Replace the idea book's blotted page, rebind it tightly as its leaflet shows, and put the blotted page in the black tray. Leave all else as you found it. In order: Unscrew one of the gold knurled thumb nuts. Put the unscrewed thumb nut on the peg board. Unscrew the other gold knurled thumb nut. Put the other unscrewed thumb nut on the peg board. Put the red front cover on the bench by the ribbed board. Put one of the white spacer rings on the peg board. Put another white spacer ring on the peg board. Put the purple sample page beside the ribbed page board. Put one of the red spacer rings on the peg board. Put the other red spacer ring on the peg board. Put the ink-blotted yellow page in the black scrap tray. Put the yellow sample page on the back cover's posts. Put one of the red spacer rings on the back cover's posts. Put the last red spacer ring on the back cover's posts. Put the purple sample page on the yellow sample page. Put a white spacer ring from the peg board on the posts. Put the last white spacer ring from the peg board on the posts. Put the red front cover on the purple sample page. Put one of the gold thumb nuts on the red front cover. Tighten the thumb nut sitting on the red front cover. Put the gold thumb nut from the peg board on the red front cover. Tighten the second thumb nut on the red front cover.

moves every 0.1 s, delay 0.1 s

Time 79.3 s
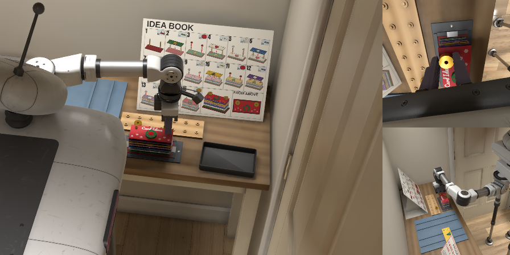C544 R502842598500600500505500400024e413789588

R502491509500502500500
R505490518500505500500
R509498529500507500500
R511510534500508500500
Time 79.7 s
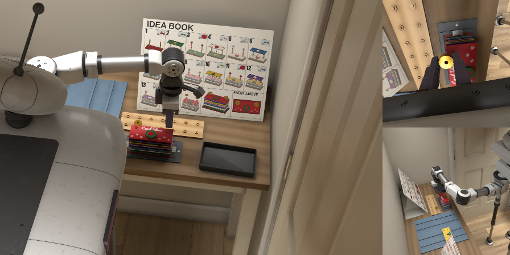C544 R504839603500600500500500400024e414788588

R510525531500507500500
R507533523500506500500e512523504
R504533514e507521503
R502528507501502500500
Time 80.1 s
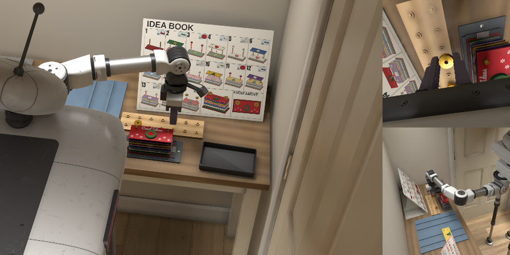C544 R507849614500600499491499400024e420793589

R501517502
R500508500
hold
hold
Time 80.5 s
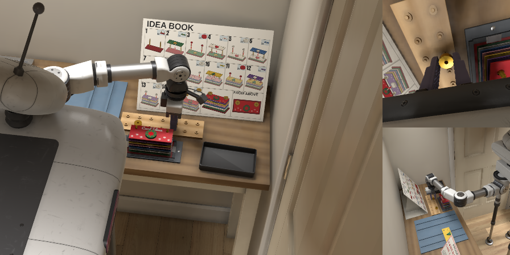C544 R507855615500600500490500401024e421798590

hold
R500501501
R500503502
R500507501
R500510500
R500508500
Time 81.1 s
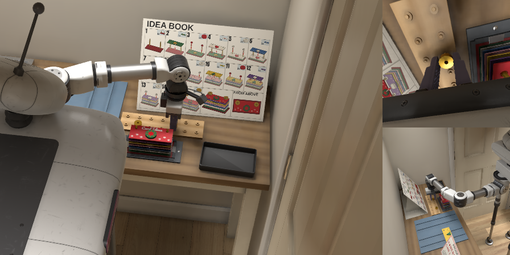C544 R507856616500600500490500401024e421798590

hold
hold
hold
R500500500500500500510
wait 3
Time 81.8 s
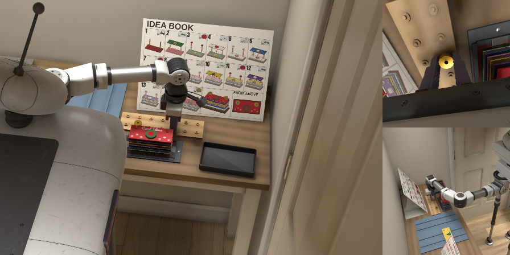C544 R507858616500600500490500401024e421799590

hold
hold
R500495500
R500486500
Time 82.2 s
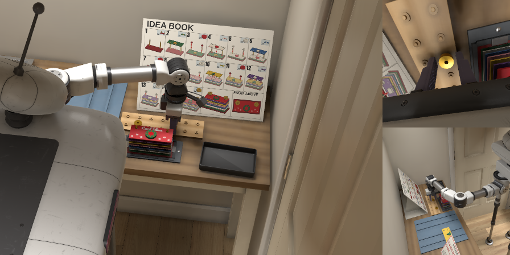C544 R507858616500600500490500401034e421799590

R500474500500500500536
R500464500
R497461497
R493464491
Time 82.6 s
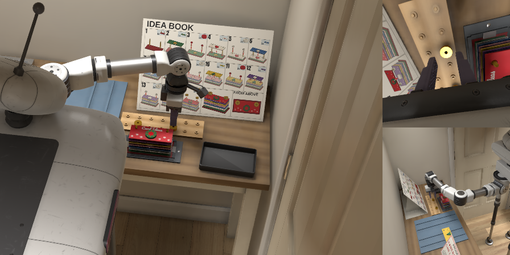C544 R507847616500600500490500401034e421795590

R485473483500499500500
R478483475
R473493469
R472501467
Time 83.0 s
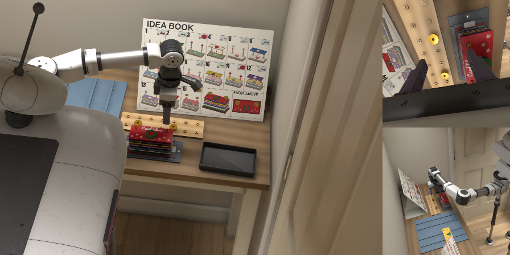C544 R501837608500600501491501400070e415788588

R474507470
R478511475
R485516483
R493521492
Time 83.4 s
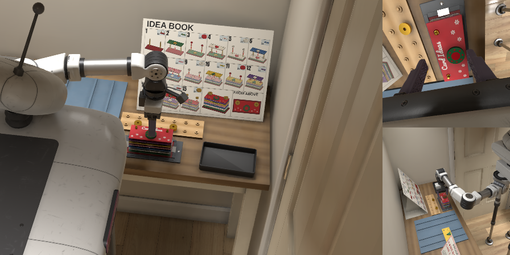C544 R491840596500600501491501400070e402788586

R498519498
R500511500
hold
hold
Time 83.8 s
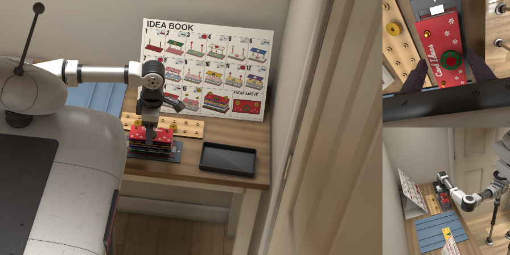C544 R490846595500600500491500400070e400792585

R501500500500500500481
hold
R500500500
hold
hold
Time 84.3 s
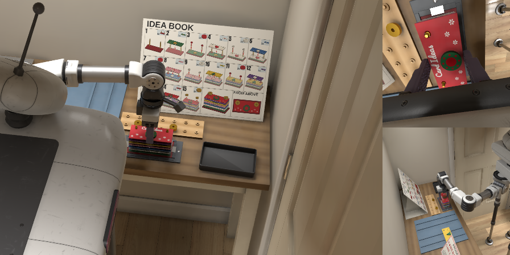C544 R490846595500600500491500400058e400792585

hold
R500498500
R500490500500500500490
R498481500
R485481501e486496495
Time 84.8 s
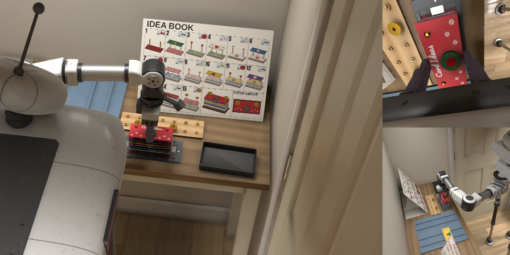C544 R490844595500600500491500400057e400791585

R469487503
R455494504
R448497504
R446500504
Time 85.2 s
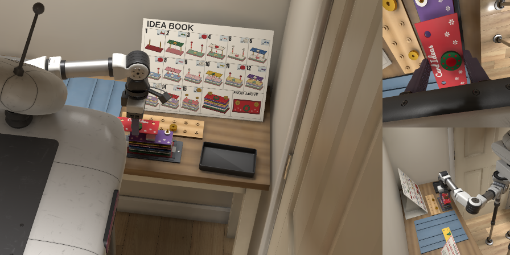C544 R476839596500600501491501400057e391790581

R446504504
R447510504
R449516504
R454525504
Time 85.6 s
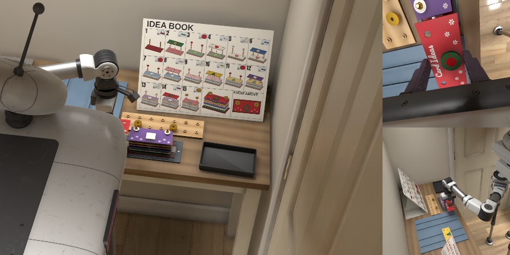C544 R455841597500600500491501400057e372793570

R461533503
R474536502
R487532502
R496523501
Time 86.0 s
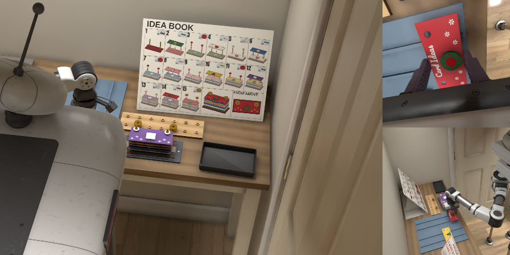C544 R441854598500600500491500400057e360800560

R499513500e500509500
Re500506500
R500501500
hold
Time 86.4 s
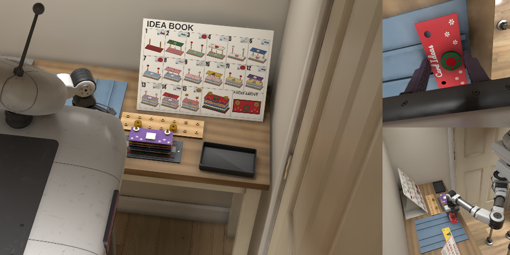C544 R440859598500600500491500400057e359804559

hold
hold
R500500500499500500513
hold
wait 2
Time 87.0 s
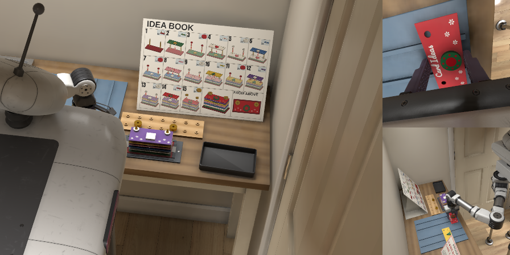C544 R440859598500600500491500400057e359804559

hold
hold
R500499500
R500491500
R502482500501500500460
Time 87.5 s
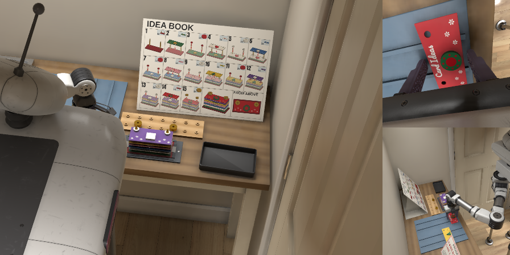C544 R440859598500600500491500400070e359804559

R513472500501500500460
R526466501500500500460
R541469502
R550477502
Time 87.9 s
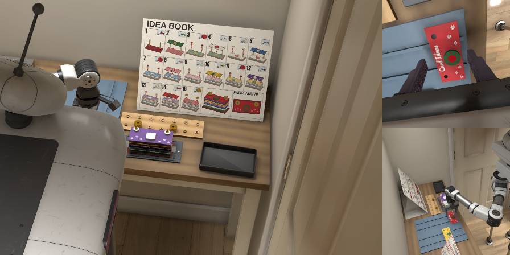C544 R445849598500600500491500400070e363798563

R555485501500500500472
R556489501
R552494501
R544500501
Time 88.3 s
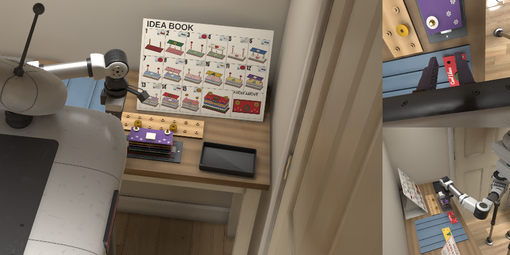C544 R467841599500600500491500400030e380792576

R526508501
R509514501
R500515501
R500512500
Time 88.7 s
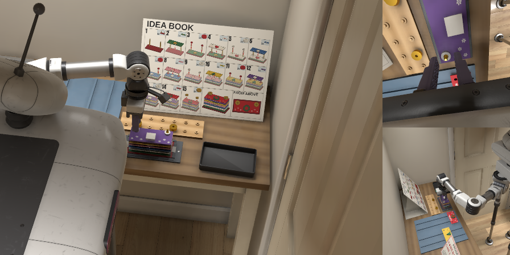C544 R479844600500600500491500400028e391792582

hold
R500502500
hold
hold
R500500500500500500483
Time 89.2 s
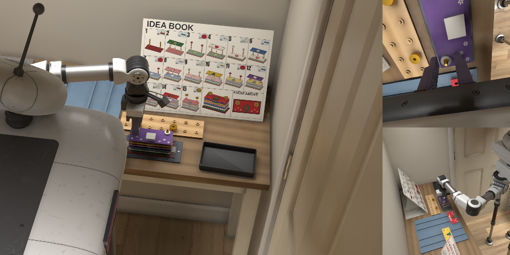C544 R479847600500600500491500400028e390794582

hold
hold
hold
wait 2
R500494500500500500493e499501500
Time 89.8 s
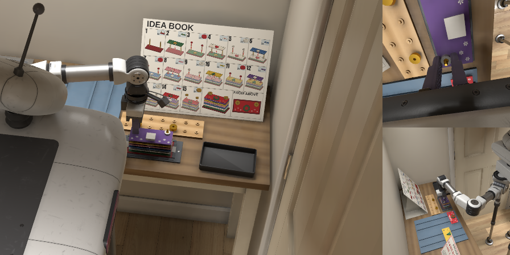C544 R479847600500600500491500400017e390794582

R500483500
R503479505
R509484515
R514495525
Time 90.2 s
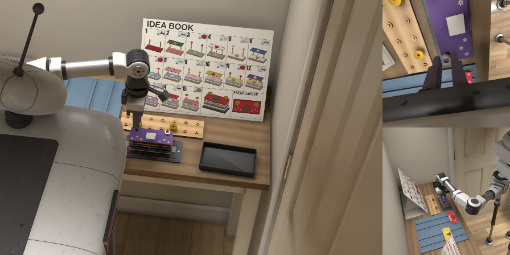C544 R479841601500600500491500400017e391792582

R519505532
R519516532
R516527527
R510531518
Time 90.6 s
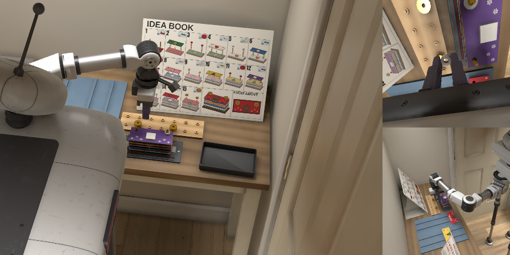C544 R486844614500600499491499400017e400792585

R505527510
R502518503
R501509501
hold
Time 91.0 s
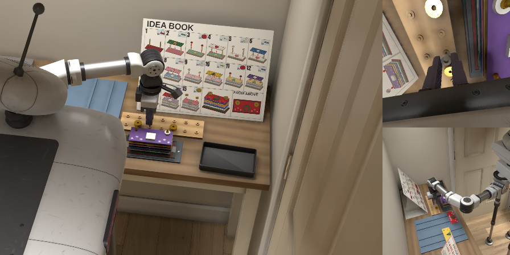C544 R488853617500600500491500400017e403797587

R500500500
hold
R499503500
R500509500
R500513500
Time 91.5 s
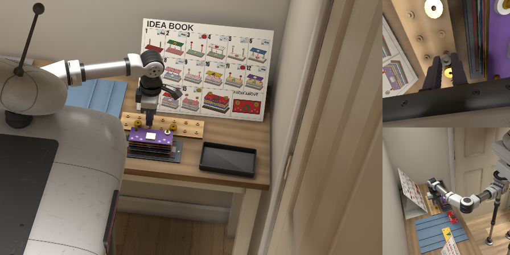C544 R488854617500600500491500400017e403798587

R500512500
R500508500
hold
hold
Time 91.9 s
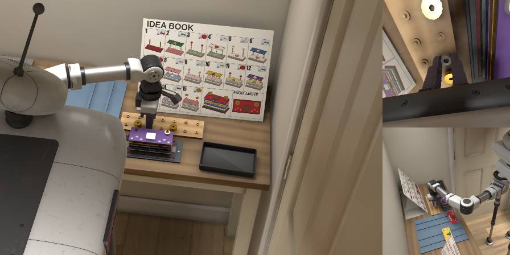C544 R488859617500600500491500400017e403800587

R500500500
hold
R500500500500500500511
hold
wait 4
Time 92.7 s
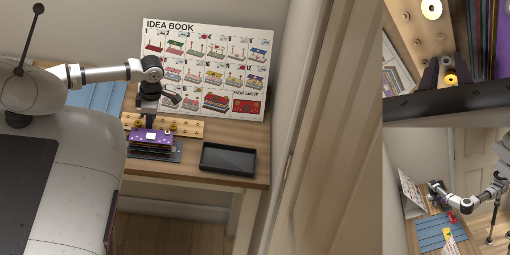C544 R488859617500600500491500400028e403800587

R500496500
R500488500
R501477498
R504468495
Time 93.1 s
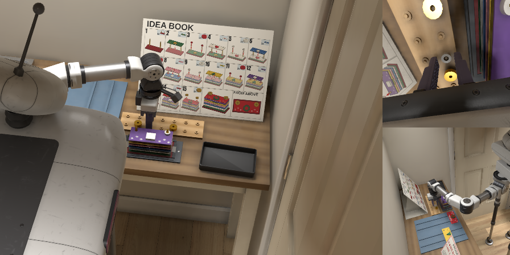C544 R488856617500600500491500400028e403799587

R509465488
R515468479
R519476471
R523485467
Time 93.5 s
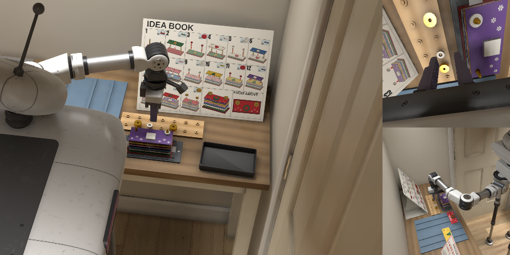C544 R493842611500600500491500400028e406792587

R523494467e516499503
R520501471
R514508480
R507514491
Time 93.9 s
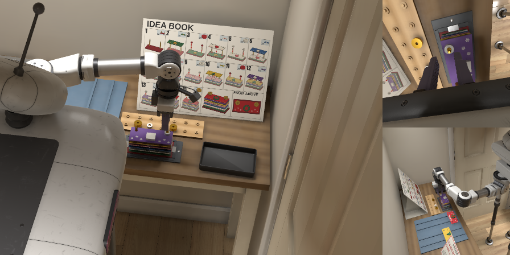C544 R501840599500600500491500400028e412790588

R501516498
R500514500
R500509500
hold
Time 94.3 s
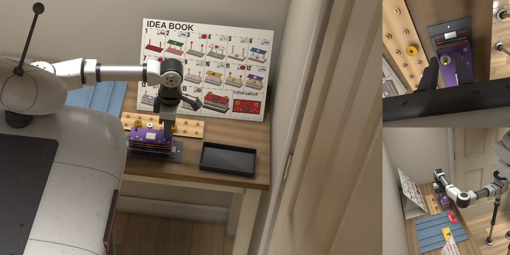C544 R503846598500600500491500400028e413793589

hold
hold
hold
R500500500500500500483
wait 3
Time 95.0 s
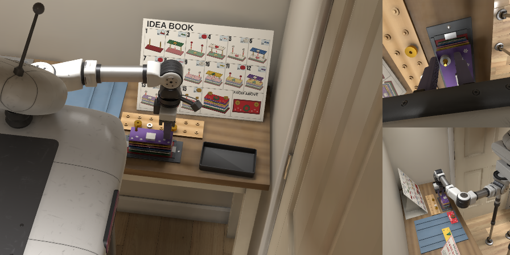C544 R502847598500600500491500400028e413793589

hold
hold
R500498500500500500493
R500488500
R501479501
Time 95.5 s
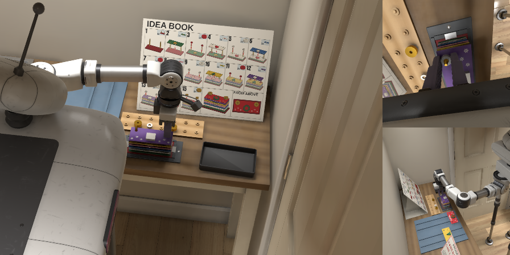C544 R502846598500600500491500400017e413793589

R508480509
R517489519
R524500528
R527509531
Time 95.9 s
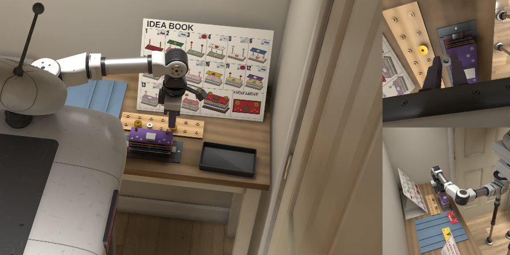C544 R507840603500600500491500400017e417790589

R525521528
R520530523
R512531514
R506525507
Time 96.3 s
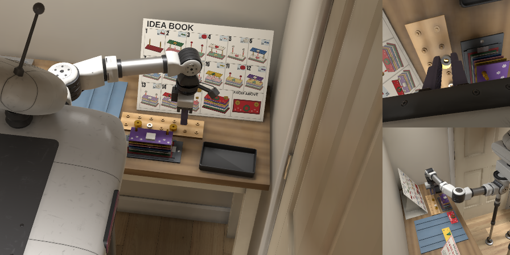C544 R516849614500600500491500400017e428794590

R502514502
hold
hold
hold
R500506501
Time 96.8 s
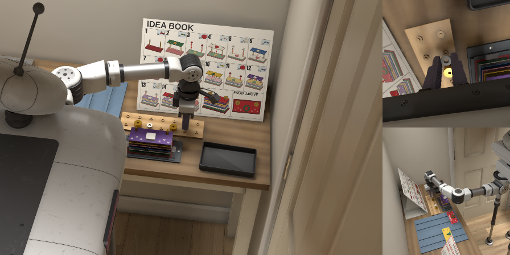C544 R517853614500600500491500400017e430797590

R500512501
R500514501
R500511500
R500506500
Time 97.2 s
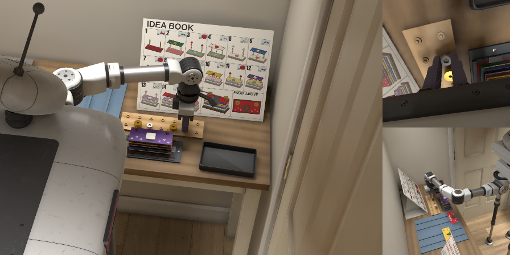C544 R517857615500600500491500400017e430799590

hold
hold
hold
R500500500500500500511
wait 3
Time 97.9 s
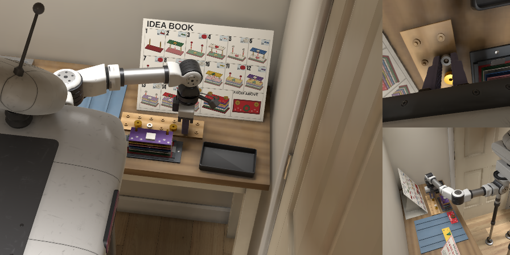C544 R517859615500600500491500400017e430799590

hold
hold
R500496500
R500488500
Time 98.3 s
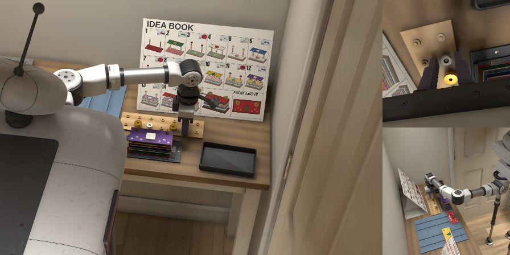C544 R517859615500600500491500400028e430799590

R498477499500500500540
R496466497500500500540
R491460493500500500540
R483461487500500500540
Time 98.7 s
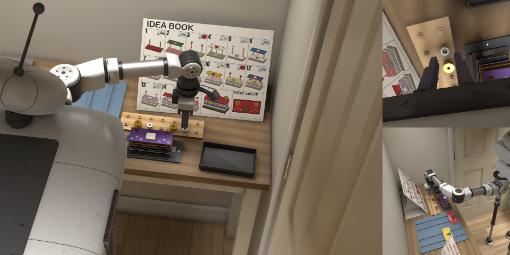C544 R516848614500600500491500400028e429795590

R474469481500500500535
R467480477
R463491474e460498496
R462501473e460504495
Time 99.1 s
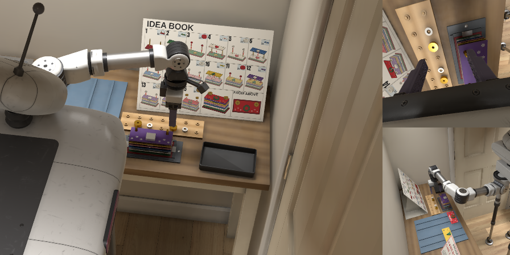C544 R505837606500600501491501400070e419788589

R465508474
R470513478
R479517485
R489522493
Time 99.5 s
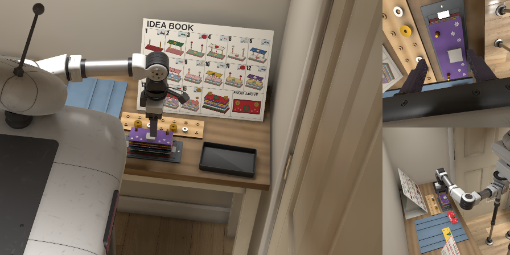C544 R491840596501600501491501400070e403790586

R497522498
R500518500
R500511499
hold
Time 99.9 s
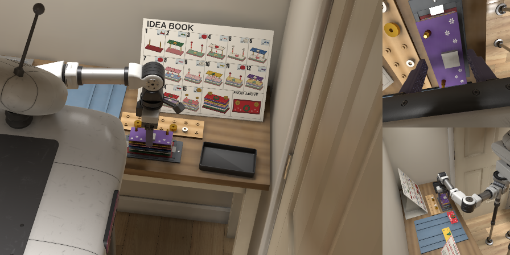C544 R490848595500600500491500400070e400794586

R501501500
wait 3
R500500500500500500480
hold
hold
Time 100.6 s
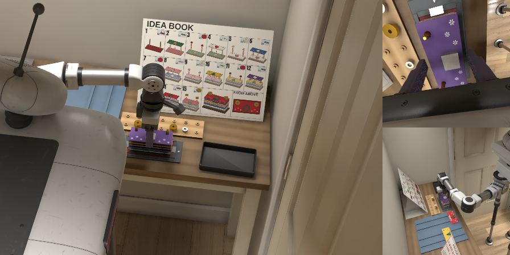C544 R490848595500600500491500400070e400794586

hold
hold
hold
R500499500
R500493500
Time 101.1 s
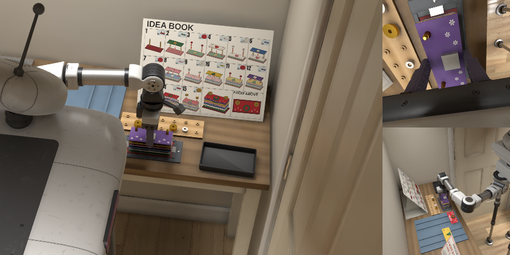C544 R490848595500600500491500400057e400794586

R500486500500500500490
R500481500
R497481501
R485485508
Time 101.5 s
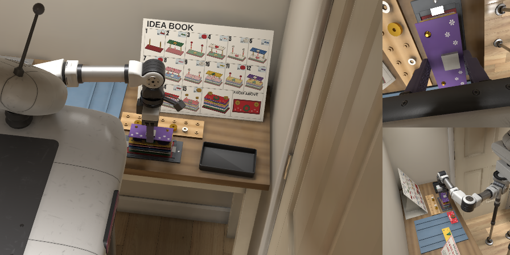C544 R490844595500600500491500400057e401792585

R470489516
R458493522
R452497525
R449501526
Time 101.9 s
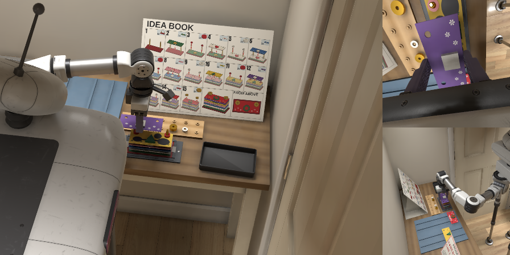C544 R480839600500600500491500400057e392790582

R449504527e466509483
R450509526e469511483
R452515525e470513482
R455525523
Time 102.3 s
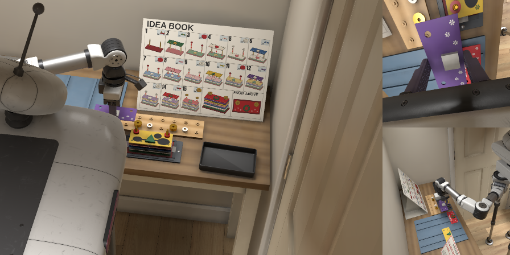C544 R459840610501600500491500400057e377794574

R462532520
R474535514
R486533507500500501500
R495524503
